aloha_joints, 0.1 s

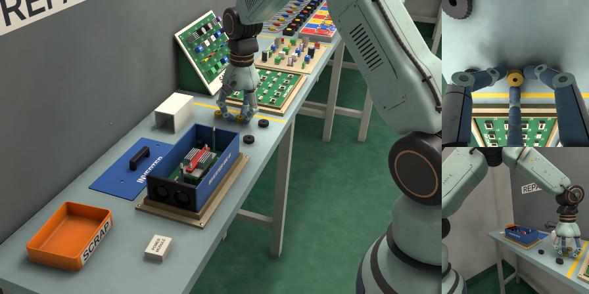R joints 35 29 93 9 50 -10, 416 -305 16, 0 0 -100, 86 -50 -1, 29, tips 0 -23 146, 19 11 146, -19 10 146. Torso joints 148. Base. Camera 48 700 613, 33 -77 -54, -92 -39 0
[0.618, 0.503, 1.616, 0.154, 0.871, -0.180, 0.20, 0.000, -0.023, 0.146, 0.019, 0.011, 0.146, -0.019, 0.010, 0.146, 0.148, 0.000, 0.000, 0.000]

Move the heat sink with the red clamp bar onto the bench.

[0.618, 0.501, 1.616, 0.154, 0.872, -0.180, 0.23, 0.000, -0.024, 0.146, 0.021, 0.012, 0.146, -0.020, 0.011, 0.146, 0.148, 0.000, 0.000, 0.000]
